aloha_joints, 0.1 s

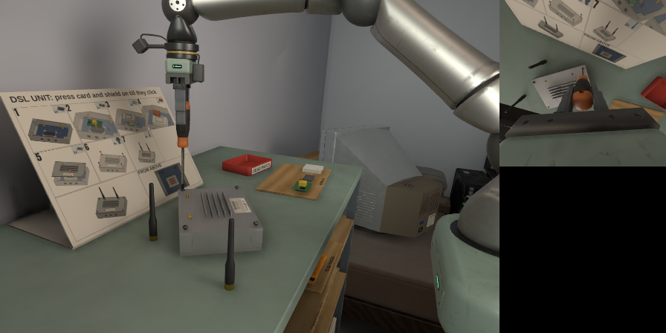R joints 21 48 51 66 -35 81 -2, 665 47 216, 0 0 -100, 44 -90 0, 31. Torso joints 476. Base. Camera 228 651 322, 39 -88 -28, -91 -42 4
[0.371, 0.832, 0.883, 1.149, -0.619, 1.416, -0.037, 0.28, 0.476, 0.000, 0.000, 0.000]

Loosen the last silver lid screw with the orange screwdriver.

[0.403, 0.865, 0.959, 1.151, -0.682, 1.434, -0.513, 0.20, 0.475, 0.000, 0.000, 0.000]
